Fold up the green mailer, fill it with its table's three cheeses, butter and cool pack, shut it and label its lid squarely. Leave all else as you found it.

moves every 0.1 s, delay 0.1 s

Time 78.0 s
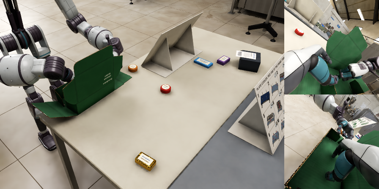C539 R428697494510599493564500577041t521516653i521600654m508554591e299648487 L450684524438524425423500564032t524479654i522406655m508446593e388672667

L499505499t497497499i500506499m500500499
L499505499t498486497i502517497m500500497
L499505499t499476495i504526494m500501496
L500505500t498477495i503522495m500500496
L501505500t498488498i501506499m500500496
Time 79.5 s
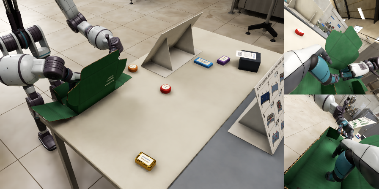C539 R428697494510599492564499577041t520516653i521600654m508554591e299648487 L450684525438525426423500564032t528478654i523406655m508445593e389672667

Lt481507498i495494499
Lt480506498i495494499
Lt480508499i495495500
Lt481508499i495495500
Lt481509499i495496500
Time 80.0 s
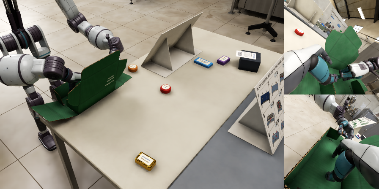C539 R428697494510599492564499577041t520516653i521600654m508554591e299648487 L450684524438525426424500564026t523473653i522407655m509446593e390672667

Li495497499
hold
Lt484513498i496498499
hold
Lt485515499
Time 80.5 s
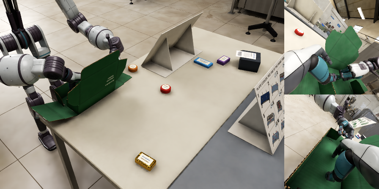C539 R428697494510599493564500577041t521516653i521600654m508554591e298648487 L450684524438525426424500564022t520470652i522409655m509446592e390672667

Li496498500
Lt486516499
Lt486516499
Lm500499502
Lt486516499i496499499
Lt487517499
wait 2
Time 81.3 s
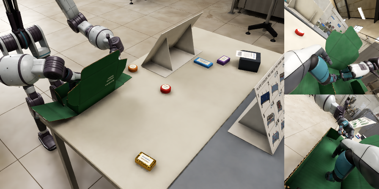C539 R428697494510599493564500577041t521516653i521600654m508554591e299648487 L450684524438525426423499564024t520473653i522410655m509446592e390672667

Lt487516499
Lm499498502
Li496499500
Lt487515499
hold
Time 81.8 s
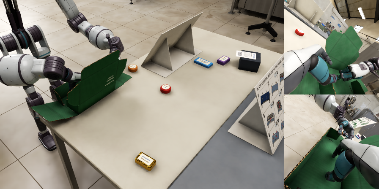C539 R428697494510599492564500577041t521516653i521600654m508554591e299648487 L450684524438525426423499564026t521474653i522410655m508445593e390672667

Lm500499502
Lt487514499
L495512499499500500500t487513499
Li497500499
hold
Lt486512499
Lm500500502
hold
Lt486511499
Lm501500501
Lt486510499i497498500
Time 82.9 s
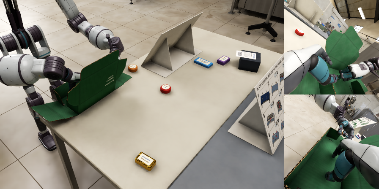C539 R428697494510599493564500577041t521516653i521600654m508554591e299648487 L450684524438525426423499564026t522475653i522411654m508446593e390672667

hold
hold
Li496497500
hold
Lt485510499m499500500
Li496497500
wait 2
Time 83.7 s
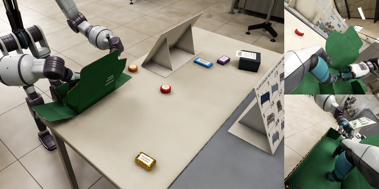C539 R428697494510599493564500577041t521516653i521600654m508554591e299648487 L450684524438525426423499564025t521474654i522411655m508446593e390672667

L495512500t486510499
Lm500499500
hold
hold
Lt486511498i497497499
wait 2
Lm500501500
Li496496500
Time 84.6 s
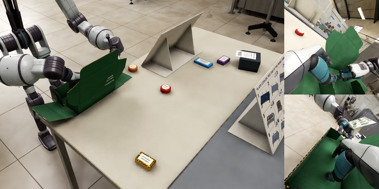C539 R428697494510599493564500577041t521516653i521600654m508554591e299648487 L450684524438525426423500564023t521472653i522412654m508445593e390672667

hold
Lt485513499
hold
hold
Li496495500
hold
hold
Lt485514500
hold
Lt486514499
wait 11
Lt486513499
hold
hold
hold
Li497496499
hold
hold
hold
hold
hold
hold
hold
Lt487513499
Li496494501
hold
hold
hold
hold
hold
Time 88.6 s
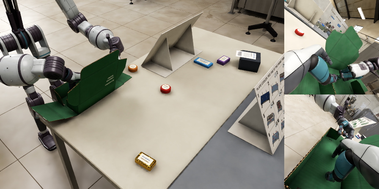C539 R428697494510599493564500577041t521516653i521600654m508554591e299648487 L450684524438525426423500564025t521474653i522411655m509446593e390672667

hold
Li497497499
hold
Lt488512499
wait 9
R499483499t501504500i501496500 L495512500500500501500
R499459498t501513499i502487499m500500499 L494511500501500502500
R497443492502500499500t502524497i503476497m500500496 L493511501501500503500m499500501
R489449485506500498500t502531494i504471494 L493511501501500503500
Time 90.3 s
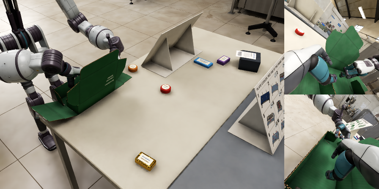C539 R428683493510599493564499577022t522528652i523586653m509554590e298644483 L450684525437525426424497564026t521475653i522410654m508446593e390671668

R476470471508500498500t499494501i498506501m500500503 L494511501501499502500
R466489459509499498500t499487503i498513503m500500505 L493511501501499502500t489511499
R461501451509499497500t499488504i498511504 Lt489510499i497497500
R462501448509500497500t500502501i500499501
R463500449509500497500t500508500 Lt493503500m501500500
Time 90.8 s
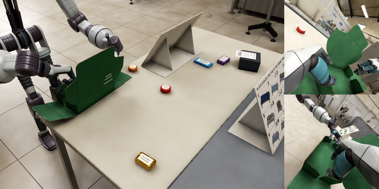C539 R413674477516599505563486577023t522528653i522588655m509554592e286641478 L448685525437525426423495564033t517482653i522411654m508446593e390671669

R465500449508500498500i501495500 Lt494500500
R465500449508500498500i500495500 Lt496497500
R464500450508499498500i500498500 Lt497496499
R463506451508499497500t501512497i502488497m500500498 Lt498495499
R464515454508500497500t499500500i500499500m500500501 Lt499495500i497496501
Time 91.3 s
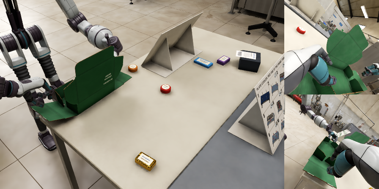C539 R392673450523595521560469574010t522537653i523580654m509554592e273635474 L448685525438525426423495564029t517478653i522411655m509446593e389671669

R466530461508500498500t500502499i500496499m499500500 Lt499496500
R470542469508500498500t499494501i499505501m500500501 Lt500496500
R479552482507500499500e509506505 Lt500496499
R488553492505500499500e514508506 Li497497499
R496537499t500499501 Lt499498500
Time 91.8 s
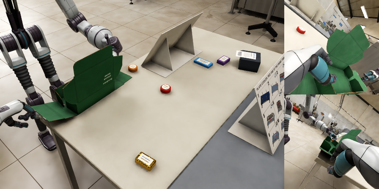C539 R379689438528590532559457569011t521536653i523580654m509554593e273637475 L448685525438525426423496563025t520474653i522410656m509446593e389672669

hold
Lt499499500
R500502501500500501500
Lm499499499
R501505501 Lt499500500i497496499
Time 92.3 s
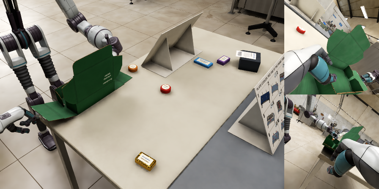C539 R378695438528590533558456568012t521535653i523581654m509554593e276638477 L448685525437525426423496564023t521472653i522411655m509446593e388671669

R504514505 Lt499501500
R508518511
R511494515
R513463515 Lt499501500m500501501
R513455515
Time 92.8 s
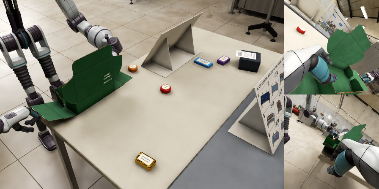C539 R382695442528590533558456568012t521535653i523581654m509554593e277640478 L448685525438525426423496564024t522472653i522412654m508445592e388672669

R514468518e491497498 Lt498501500i497495501m501501501
R518474523
R525472529i500500501
R531475536 Lt497501500
R533484540
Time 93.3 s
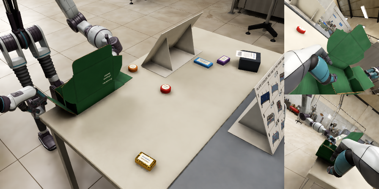C539 R391677454528590533559457569012t521535653i523581655m509554593e273639478 L448685525437525426423495564025t522473653i522410655m509446593e388672669

R534495541 Lm500500499
R533503539 Li497497499
R525509530e511509509 Lt496501499i497498499
R516513519i499501500
R509514511i499504500
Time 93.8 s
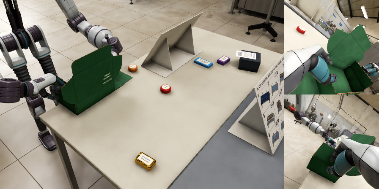C539 R406676472528590533559457568010t521535654i524577654m509554593e280644482 L448685525437525426423495564025t522474653i522411655m509446592e389672669

R508517510i498506501
R507517508i499506501 Lm499500501
R505515506i499507501
R502508504501500499500i499505501 Lt496501500m499499501
R500503502 Lt495501500
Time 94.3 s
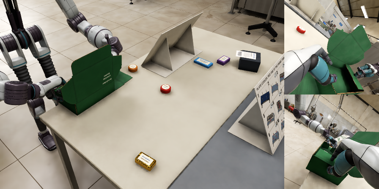C539 R410682476528590534558456568013t521535654i523583655m509554593e283647484 L448685525437525426423495564025t522473653i522411654m508446593e389671669

R501505502496500503500
R502511503489500508500i500499500
R504514504485500512500
R503515503484500513500i500498500 Lm501500501
R503515502484500513500i500497500
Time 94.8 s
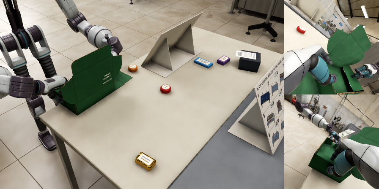C539 R410686477516597518563476574014t521535654i522584656m509554593e284644481 L448685525437525426423495564025t521473653i522410654m508445593e389671669

R503516503483500514500i500496499 Li497497500
R504513503483500514500
R504509502484500513500i500495499 Lt495501500
R502505500489500508500i500496499
hold
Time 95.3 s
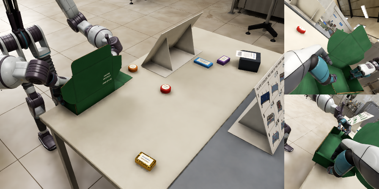C539 R411692478494600493565510576013t521535654i523581655m509554593e291640478 L448685525437525426423495564025t521474653i522410655m509446593e389671669

R500501499499500501500 L500505499
hold
hold
R499500498503500498500 Lm499500500
R498499497504501496500t500503500i500499500 Lt496501500
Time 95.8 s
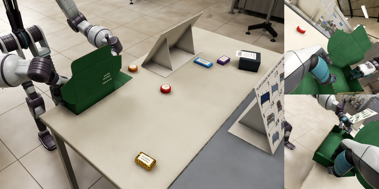C539 R411692478493599492565511576013t521535654i523581655m509554593e291639478 L448685525437525426423495564025t521474653i522411655m509446593e389671669

R498500497503501497500t500506500i500501500
hold
R500501499501500500500t501505498i501493498
Rt502515495i503480495m500500497
Rt503526490i505470490m500499496 Lt496500500
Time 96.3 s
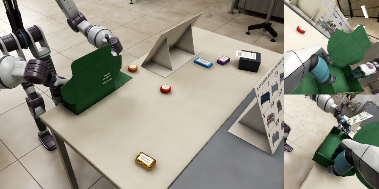C539 R410691477496600496566505575010t521538653i523582655m509554593e289640478 L448685525437525426423495564025t521474653i522411655m508446593e389671669

R500501499502500499500t503529489i504473490m500500496 Lm501500500
R498501497510500492500t503529489i504476491m500500496
R496501495519500485500m500500496
R495503493525500480500t503529489i504478492m500500496
R496504493527500478500i504477491m500500496
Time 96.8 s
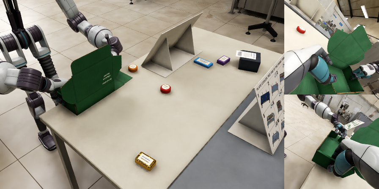C539 R409691476514598517564478574004t522542652i524576654m509556585e284644482 L448685525437525426423495564025t521473654i522410655m509446593e389671669

R497505495528501478500
R498505497526501479500t503524491i504474489m500500496
R500504499517500486500
R502502501505500496500t504522492i505472489m500500497 Lm499500500
R505499504490499509500
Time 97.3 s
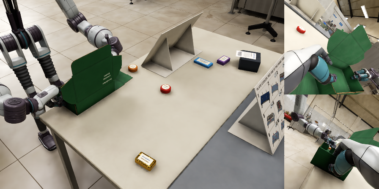C539 R408691475539581545553441561002t521545651i523579655m509556580e284652490 L448685525437525426423495564024t521473654i522411655m509446593e389671669

R506498507477499519500
R507499508472499523500 Li497498500
R505501507473500522500 Lt497502499
R503502504483500514500
R500503500493500506500t503527490i504478492m500500499
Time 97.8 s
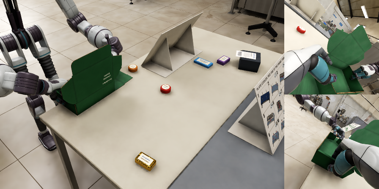C539 R410690477508599509565488575004t522541653i524574653m509556579e285642480 L448685525437524426423495564025t521473653i522410655m508446593e389671669

Lm501500500
hold
R499504499499499502500
R500504501491499508500 Lt496502500i498499500
R501504502487499511500e512488490
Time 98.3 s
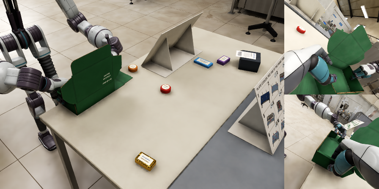C539 R410690477503600505566494575003t522542653i524574653m509556578e287641479 L448685525437525426423495564025t522473653i522410655m509446593e389671669

R499505499499500501500
R496505495516500488500
R494506493526500479500t503529489i503480493 Lm499500501
R494507493528500477500
R496507495528500476500t504525490i504476490
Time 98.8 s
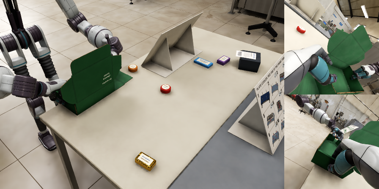C539 R409690476519596523563470572002t522544652i524576654m509556578e283643481 L448685525437525426423495564024t522473653i522411655m509446593e389671669

R498507497527500478500
R501506500518500485500t504520492i505472488
R503503502506500495500t504519493i505473489 Lt495502500i498498499
R505501505490500508500
R506499507478500519500
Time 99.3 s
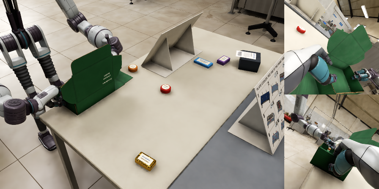C539 R409691475539580545553440560000t522547650i525578654m509556578e284652490 L448685525437525426423495564024t521473653i522412655m508446593e389671669

R506500508471499524500 Lm500500499
R505501507471499524500 Li498497500
R503503504481500515500t503522492i502477491
R501504502493500506500
R499504499t503526490i502481493 Li497496500
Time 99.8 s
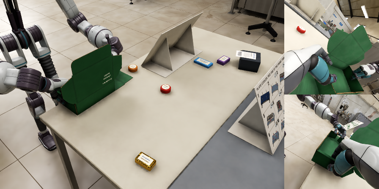C539 R410690477507599508565490575001t522543652i524572652m509556578e285641479 L448685525437524426423495564025t521474653i522411654m508446593e389671669

Lm501500500
hold
R500504499498500502500 Lt496502500
R501505501491500507500
R501505502487500511500
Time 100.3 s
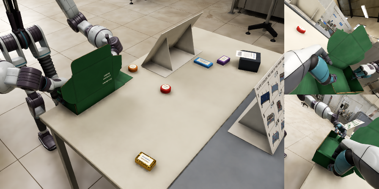C539 R410690477505600506566492575000t522544652i524573653m509556578e285641478 L448685525437525426423495564025t521474653i522411654m509446593e389671669

R499505499500499501500
R497505496517499487500 Li497497501m499500501
R494505493526500479500 Lt496501500
R495506494528501477500
R497507495529501476500
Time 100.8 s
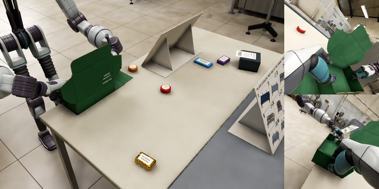C539 R409690476519596522563471572000t522546651i524574654m509556578e283643480 L448685525437525426423495564025t521473653i522409656m508446593e389671669

R498507496528501478500t504521492i504477491
R500505499518500485500t504522492i504475490 Li498499499
R502503501506500495500
R504501503491499507500
R505500506479499518500e495479477
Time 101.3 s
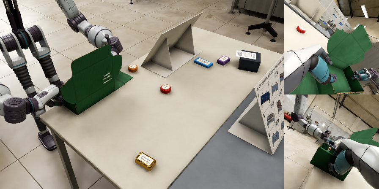C539 R409691475538581544554442561000t522547651i524576654m509556578e283651489 L448685525437525426423495564025t521473653i522410655m508446593e389671669

R506500507473499523500e500472471
R506501507473500523500 Lm500499500
R504502504482500514500
R501503502493500505500t504523491i504479492
hold
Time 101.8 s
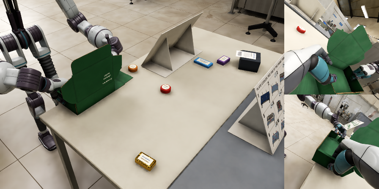C539 R410691476506600507565490575000t523546652i525570653m509556578e284639477 L448685525437524426423495564025t521473653i522410655m508445593e389671669

Lt496502500
Lm501500500
R500504500499500501500 Li498499499
R501507501495500504500 Lm500501500
R501511502493499507500
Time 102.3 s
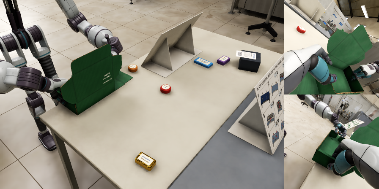C539 R410691476506600506566492575000t524546652i525570653m509556578e284639477 L448685525437525426423495564025t521474654i522411654m509445593e389671669

R500515501495499506500
R499518501t502517494i502486494
R499518500t500505499i500496499 Li498497500
Rt500499500i500501500
R499514500 Li498497501
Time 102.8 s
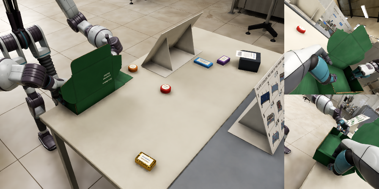C539 R410693477500600500566500575000t523544652i525570653m509557575e288638477 L448685525437524426423495564024t522473654i522411654m509446593e389671669

R498512500500500500500t500501499i500501500m500500503 Lt496503499
R498511499t500501499i500502500m500500503
Rt500500499i500503500
Ri500501500
Rm500499504 Li498499500
